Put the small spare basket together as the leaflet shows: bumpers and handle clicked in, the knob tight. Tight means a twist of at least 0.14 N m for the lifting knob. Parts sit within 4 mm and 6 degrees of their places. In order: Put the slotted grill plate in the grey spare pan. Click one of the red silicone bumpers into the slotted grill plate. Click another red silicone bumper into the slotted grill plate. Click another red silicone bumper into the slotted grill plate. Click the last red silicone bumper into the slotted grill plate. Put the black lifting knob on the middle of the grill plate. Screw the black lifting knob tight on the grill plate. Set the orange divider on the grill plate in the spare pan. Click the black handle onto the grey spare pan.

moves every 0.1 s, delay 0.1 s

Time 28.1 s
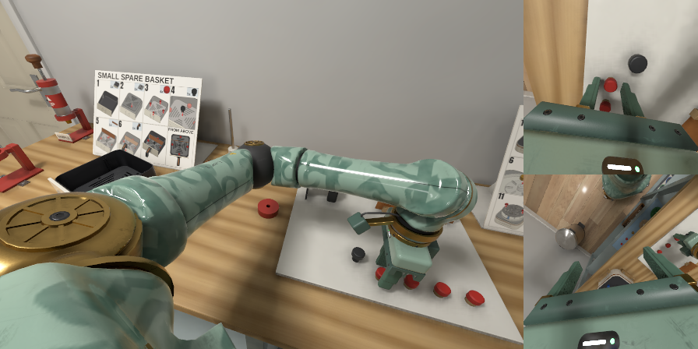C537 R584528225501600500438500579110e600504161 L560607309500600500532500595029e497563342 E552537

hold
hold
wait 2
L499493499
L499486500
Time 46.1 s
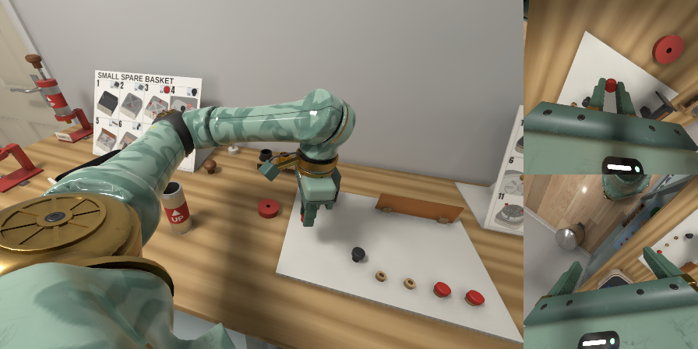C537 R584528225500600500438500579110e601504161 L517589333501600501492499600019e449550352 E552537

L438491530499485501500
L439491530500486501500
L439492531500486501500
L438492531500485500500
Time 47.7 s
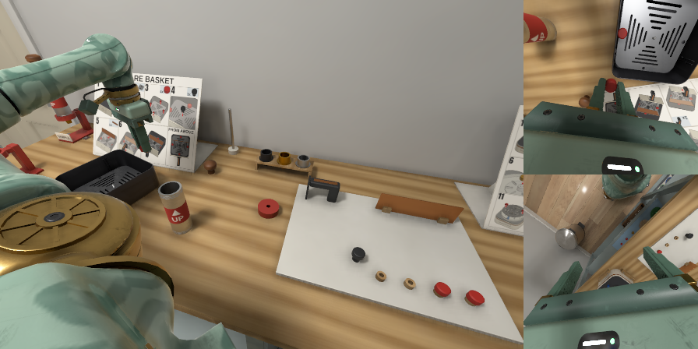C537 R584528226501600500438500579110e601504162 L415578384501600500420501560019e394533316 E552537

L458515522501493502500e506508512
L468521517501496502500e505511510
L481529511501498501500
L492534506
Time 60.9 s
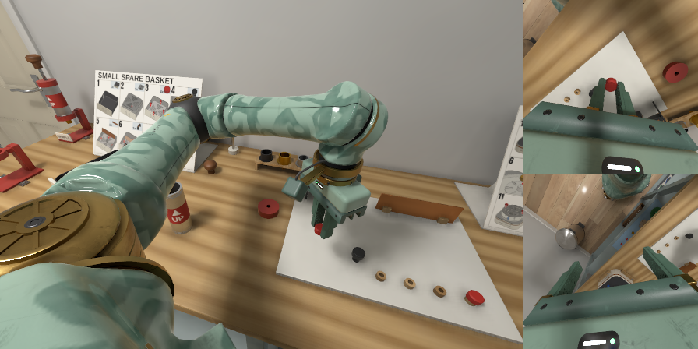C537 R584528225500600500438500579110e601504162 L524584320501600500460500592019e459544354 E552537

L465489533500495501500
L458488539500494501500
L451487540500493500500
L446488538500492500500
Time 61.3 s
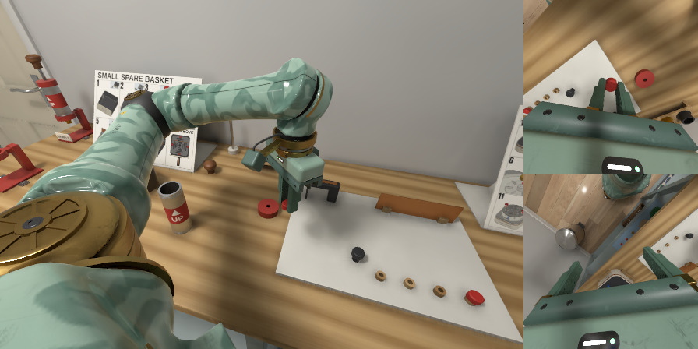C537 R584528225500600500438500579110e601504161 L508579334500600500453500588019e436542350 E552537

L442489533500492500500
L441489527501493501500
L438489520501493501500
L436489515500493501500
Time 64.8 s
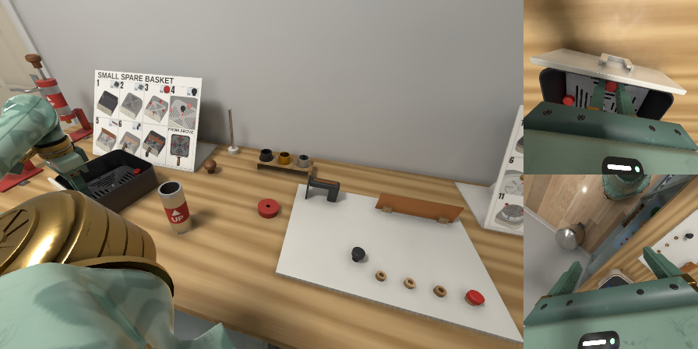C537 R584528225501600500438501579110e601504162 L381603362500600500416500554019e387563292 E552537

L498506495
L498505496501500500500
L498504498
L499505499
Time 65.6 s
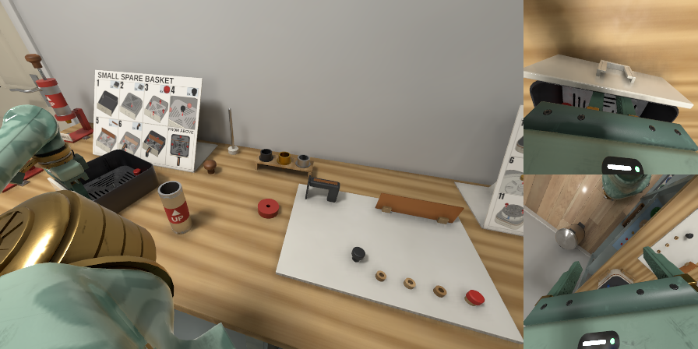C537 R584528225501600500438500579110e601504162 L380607361500600501416500554020e387566290 E552537

hold
L500504500
L500508500
L500511500
L499514500e504511500
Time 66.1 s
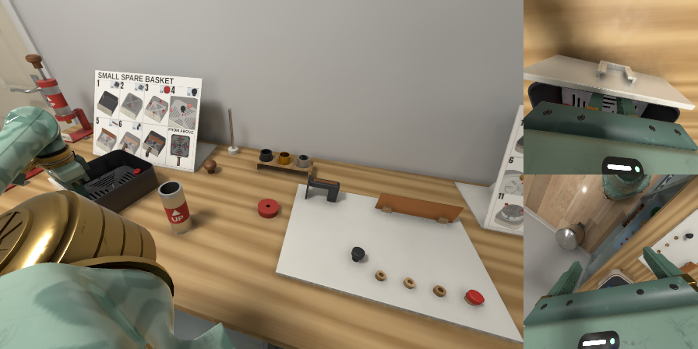C537 R584528226501600500438500579110e600504162 L380608361500600501416499554021e387567291 E552537

L500514500
hold
L500507501
L500502501
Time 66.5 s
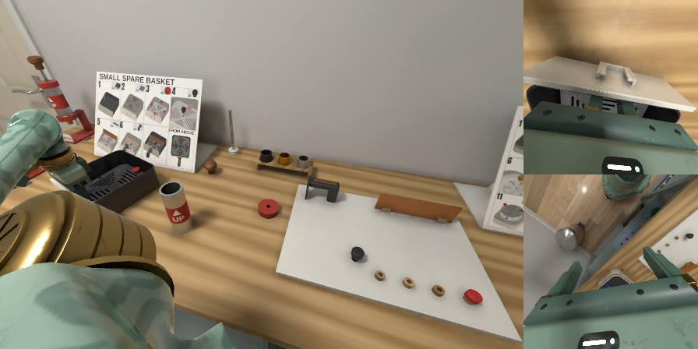C537 R584529226500600500438500579110e601505162 L380609361499600501416499554021e388568291 E552537

L500498500
L500496500
L500495500
hold
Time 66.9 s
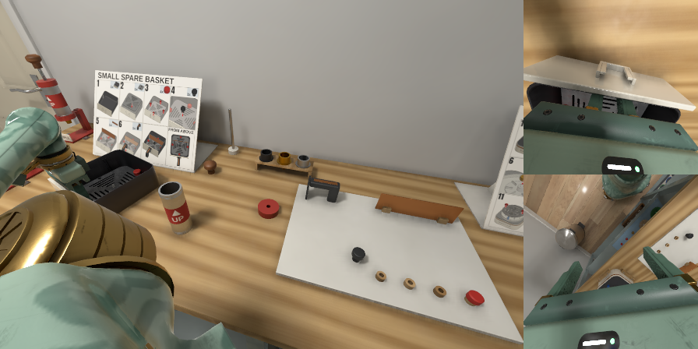C537 R584528226501600500438501579110e601504161 L380608360500600500416500554021e387566290 E552537

hold
hold
hold
L500500500
L500502500
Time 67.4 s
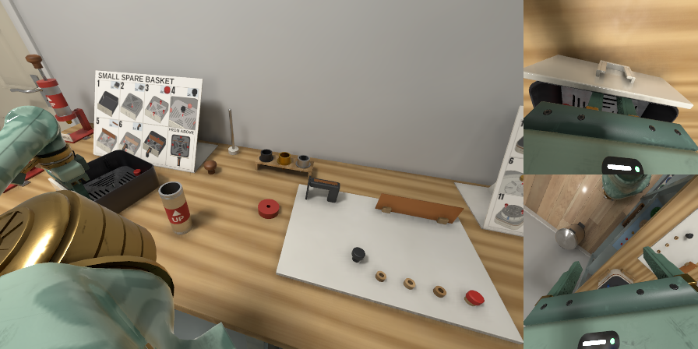C537 R584528226501600500438501579110e601504162 L380607361500600500416500554021e387566290 E552537

hold
hold
hold
L500500499499500500517
hold
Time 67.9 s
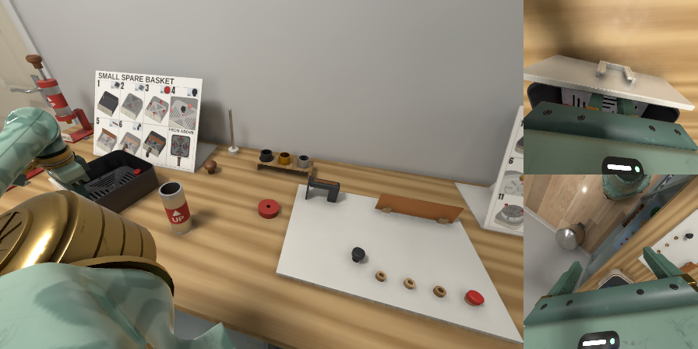C537 R584528226501600500438500579110e601504162 L380608361500600501416500554021e387567290 E552537

hold
hold
hold
hold
L501493501
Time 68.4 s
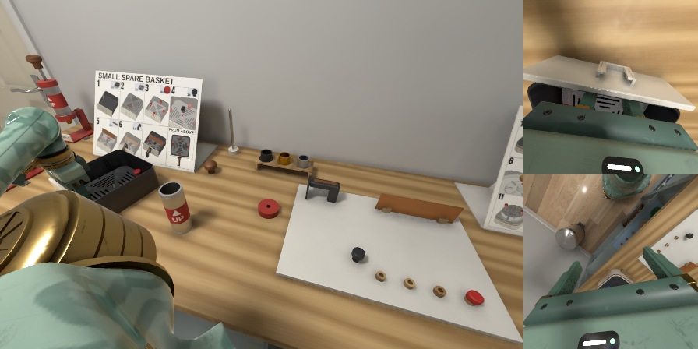C537 R584528226501600500438500579110e601504162 L380608361500600500416500554038e387566290 E552537

L502486502e498492503
L503476504e497486504
L504468505e495479507
L505460504e495469507
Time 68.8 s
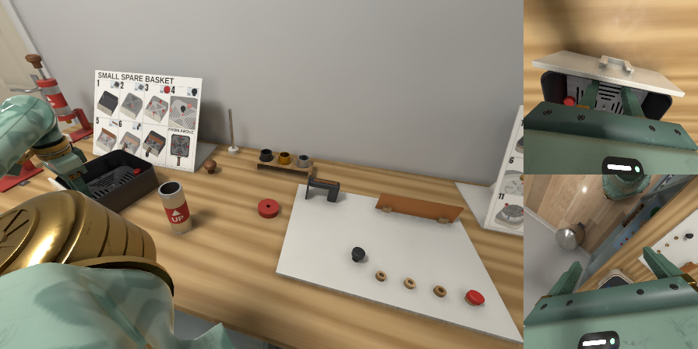C537 R584528225501600500438501579110e601504161 L381598362500600500416500554038e386560292 E552537

L507456502e495465503
L515456497e496466500
L526459493e497468496
L539466488
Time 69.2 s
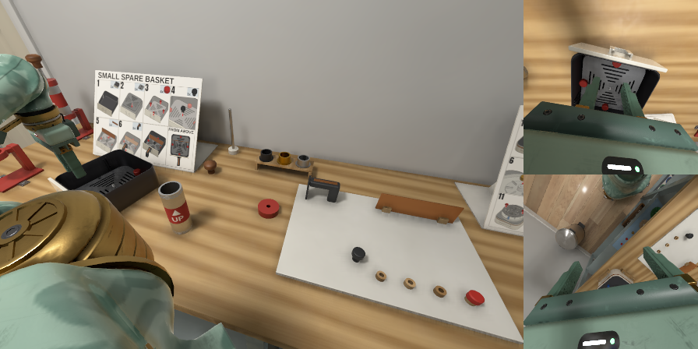C537 R584528225501600500438501579110e601504162 L387580361500600500416499554038e384546292 E552537

L551472485
L559480482e500474494
L563487480e501479498
L563493480e502483503
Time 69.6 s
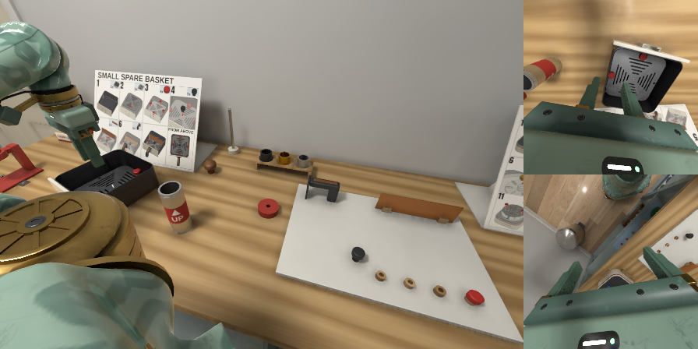C537 R584528226501600500438501579110e601504162 L411571354499600501416499554038e384534290 E552537

L561497481e504485509
L554500485e505489514
L549502489e507491520
L548503498e510493530
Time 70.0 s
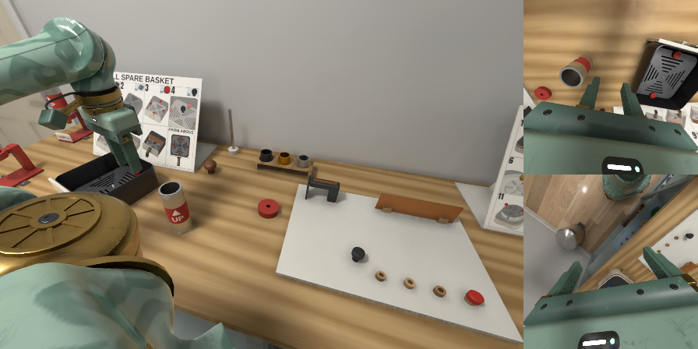C537 R584528226501600500438501579110e601504162 L433571348499600501416498554038e386529295 E552537

L552505506e515495541
L559507509499500499500e522498551
L565508507e529503557
L567508501e535510558
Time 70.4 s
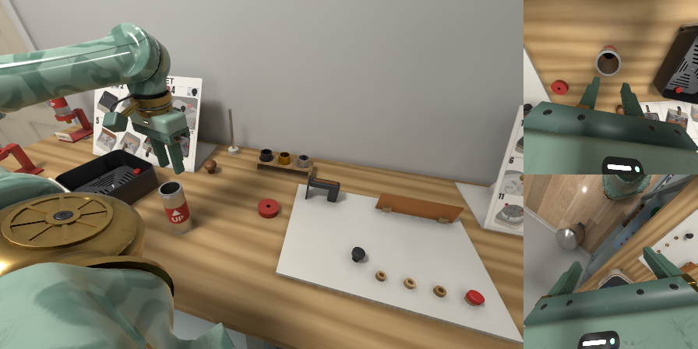C537 R584528225501600500438501579110e601504161 L457573351499600500416499554038e395527316 E552537

L567508495
L567509489
L566510484500500499500
L565510477e568552548
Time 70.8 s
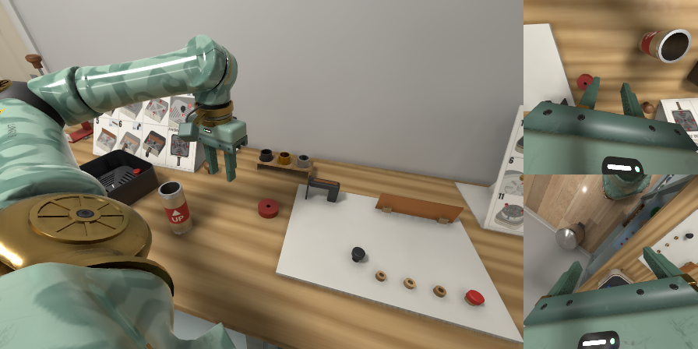C537 R584528225501600500438501579110e601504162 L485577347499600500416499554038e416539339 E552537

L562509472e570542537
L558508466e566519526
L554509461500500500500e562503519
L546510460500500500500e556497512
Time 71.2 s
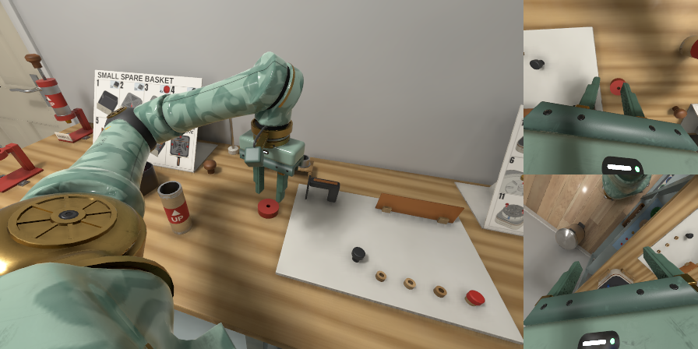C537 R584528225501600500438501579110e601504162 L510581333499600500416499555038e444549352 E552537

L537510464e549497506
L532508470
L531508477
L540509481
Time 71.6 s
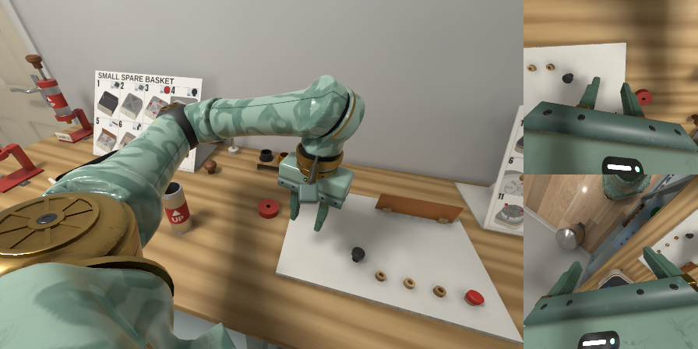C537 R584528226501600500438501579110e601504162 L525585320499600501416499555038e464549353 E552537

L549510482
L558510482e559512487
L562511481e561514481
L564513481e560514475
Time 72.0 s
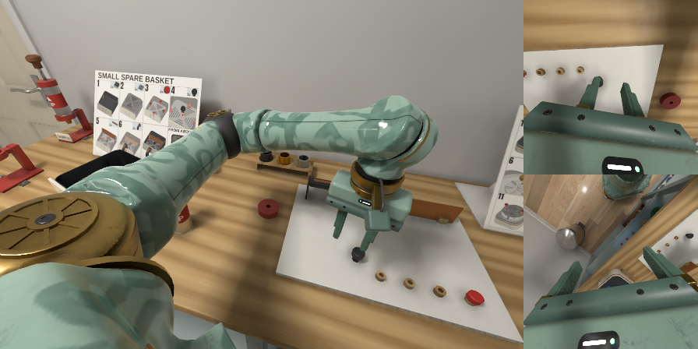C537 R584528225501600500438501579110e601504162 L548589313499600500416499555038e488553348 E552537

L564513481500500499500e556512470
L563512481e553512465
L563512481e550512460
L558511484e544510459
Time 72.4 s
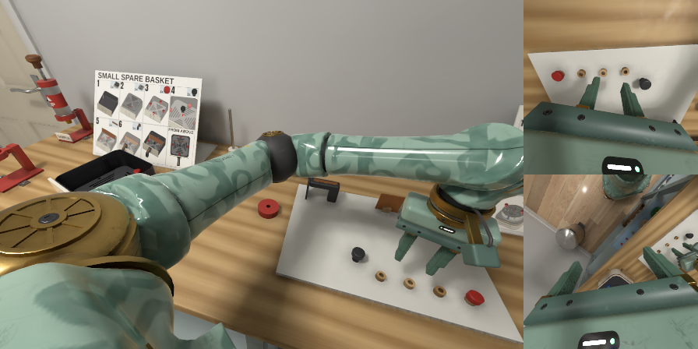C537 R584528226501600500438501579110e601504162 L575594304499600500416499555038e512557333 E552537

L552510486e538507458
L542509488
L533507490
L523505494
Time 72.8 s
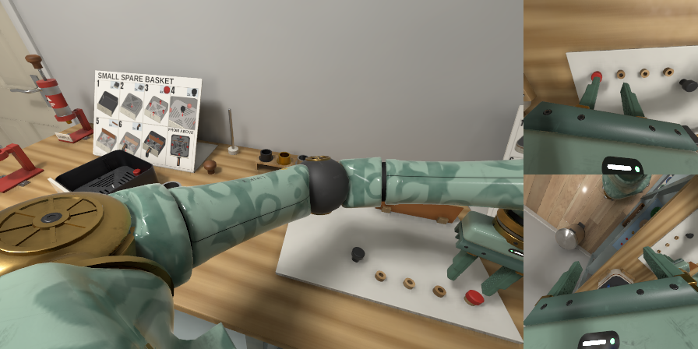C537 R584528226501600500438501579110e601504162 L593598299499600500416499555038e525558316 E552537

L515503497
L507502501
hold
hold
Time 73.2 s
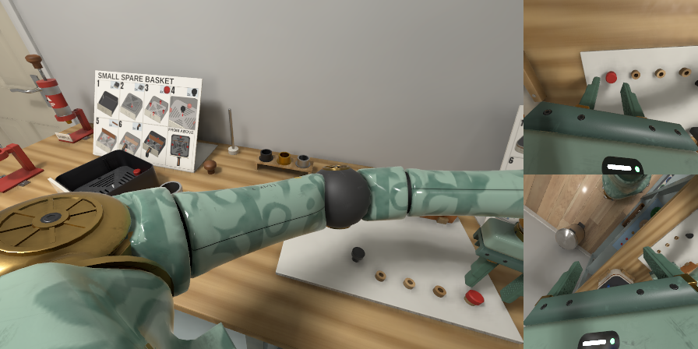C537 R584528226501600500438501579110e601504162 L597599298500600500416500555038e528558312 E552537

hold
hold
L499506500
L499513501
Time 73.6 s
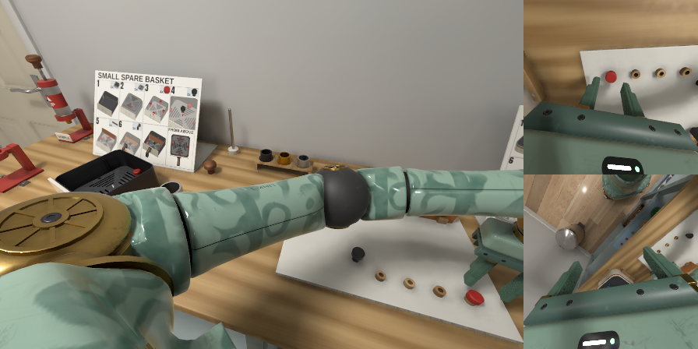C537 R584528226501600500438500579110e601504162 L597600298500600500416500555038e528558312 E552537

L500516501
L500516501
L500512500
L499508500
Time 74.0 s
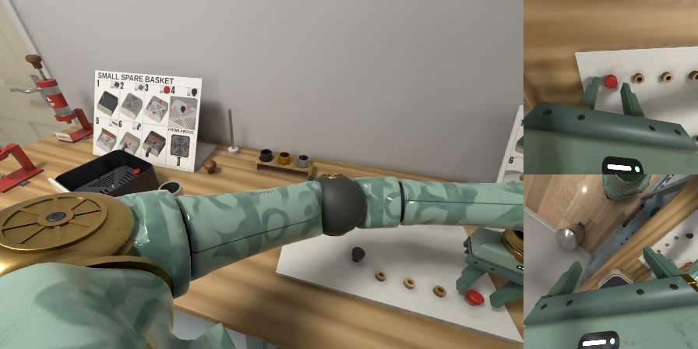C537 R584528226501600500438500579110e601504162 L597606298500600500416500555038e527562312 E552537

hold
hold
hold
L500499499500500500462
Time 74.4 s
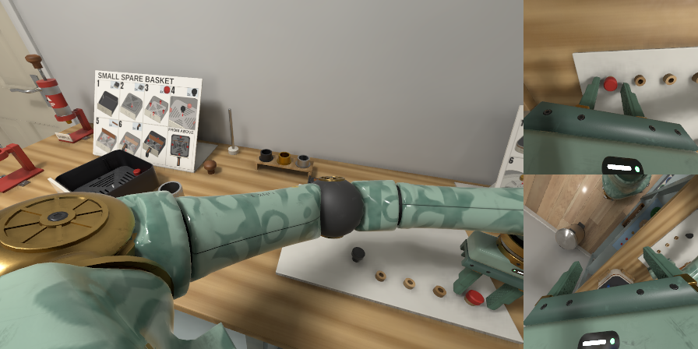C537 R584528226501600500438500579110e601504162 L597607298500600500416500555038e527563312 E552537

hold
hold
hold
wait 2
L499493500
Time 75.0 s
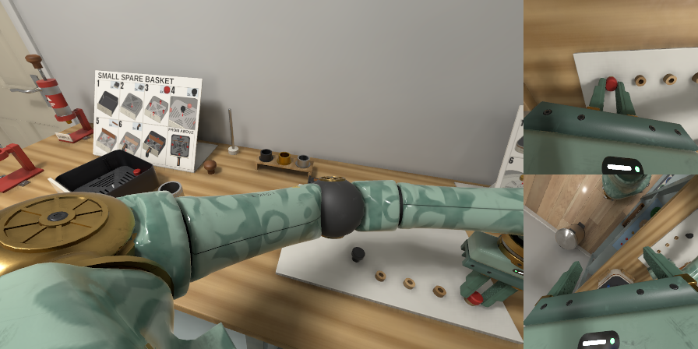C537 R584528226501600500438500579110e601504162 L597607298500600500416500555019e527562312 E552537

L498487501
L493480503
L485477506
L471476512500498500500
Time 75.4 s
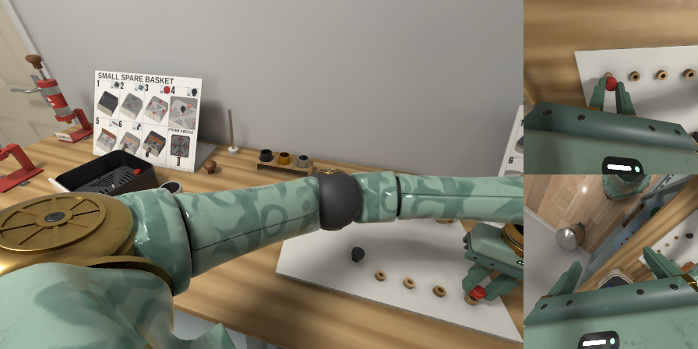C537 R584528226501600500438500579110e601504162 L594600300500600500416500555019e525559316 E552537

L457479517500495500500
L445482521500492501500e459493548
L438485523499490502500e452491547
L436487525499488502500e448487543
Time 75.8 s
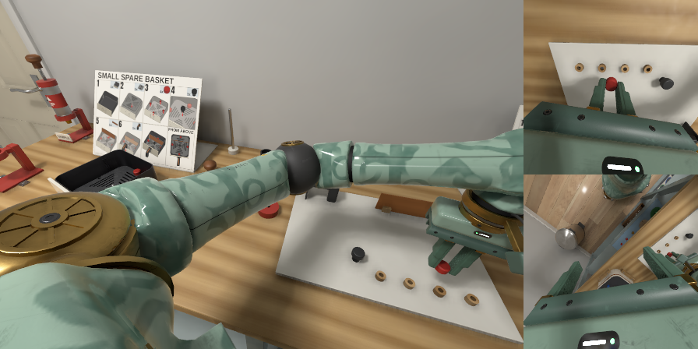C537 R584528225500600500438500579110e601504161 L573592308501600501411501546019e509556335 E552537

L438488524500487502500e445479538
L438488524500486502500e441476533
L437488524499486501500
L436488525499486501500
